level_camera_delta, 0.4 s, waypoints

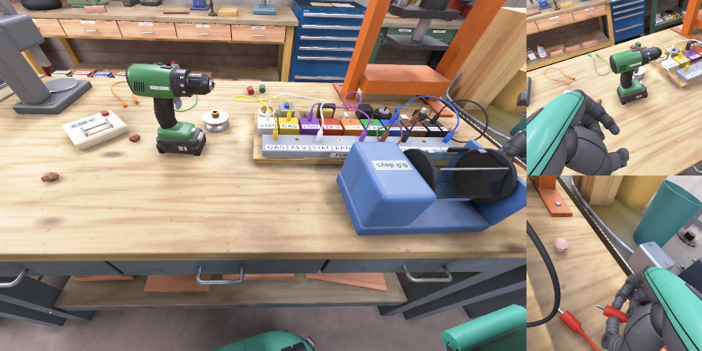R 668 372 438, -10 98 19, 79 -4 61, 2, tips 18 34 106, 19 57 109, 7 44 66, -10 41 59, -22 41 53. L -381 118 203, 48 88 -4, -6 -1 -100, 10, tips 15 -29 124, 15 -65 126, 7 -43 74, -10 -40 66, -22 -39 59. Base. Head -15 40. Camera 398, 2 73 68, 100 -3 0

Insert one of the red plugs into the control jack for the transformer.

R500495500499499499498t500503499i501495498m500500500r500500500l500500500 L500500500500500500501t500500500i500501500m500500500r500500499l501500499 B500500500 E501500
